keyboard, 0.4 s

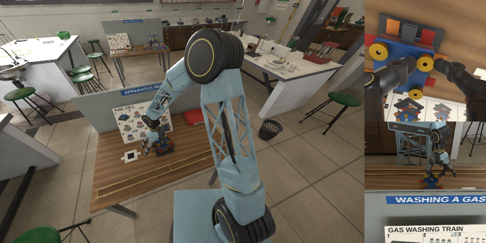R -171 750 485, 0 100 0, -85 0 -53, 23, tips 0 -24 175, 30 112 167, 0 22 178, -30 112 167. Camera 1644, 0 73 69, 100 0 0

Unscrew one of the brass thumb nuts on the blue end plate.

> e41 z5 thumb 0 -3 0 index 0 2 -2 middle 0 2 0 ring 0 2 -1
